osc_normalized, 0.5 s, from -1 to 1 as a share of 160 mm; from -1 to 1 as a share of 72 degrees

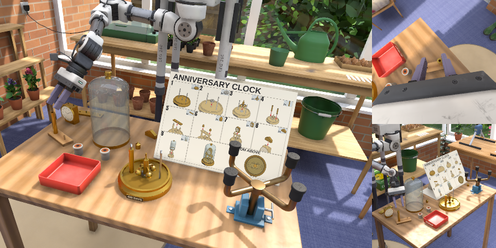R 720 -337 134, 61 -32 -73, -46 -89 0, 36. Base. Camera 1423 265 567, -85 -17 -50, -24 97 9

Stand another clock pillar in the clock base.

[-0.111, 0.000, -0.064, -0.011, -0.019, -0.026, 0.34, 0.000, 0.000, 0.000]
